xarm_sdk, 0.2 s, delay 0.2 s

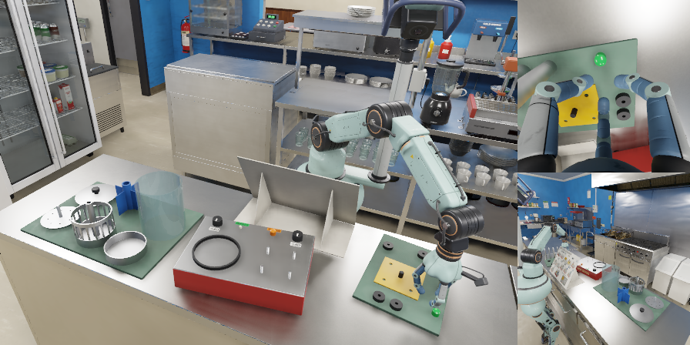R 466 431 75, 0 0 -100, 68 -73 0, 33, tips 0 -25 147, 21 13 146, -21 12 147. Base. Camera 1302 253 852, -80 -33 -50, -40 91 3
arm.set_servo_cartesian([466.4, 430.6, 74.6, 180.0, 0.3, 42.8])
arm.set_gripper_position(199)
arm.move_thumb(0.0, -24.7, 146.7)
arm.move_index(21.2, 12.6, 146.3)
arm.move_middle(-21.5, 12.3, 146.6)
base.move(0.0, 0.0, 0.0)

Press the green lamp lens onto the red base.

arm.set_servo_cartesian([468.1, 456.4, 70.2, 180.2, -0.1, 42.8])
arm.set_gripper_position(203)
arm.move_thumb(0.0, -25.4, 146.2)
arm.move_index(22.0, 12.8, 146.0)
arm.move_middle(-21.5, 12.2, 146.7)
base.move(-0.2, 0.0, 0.0)
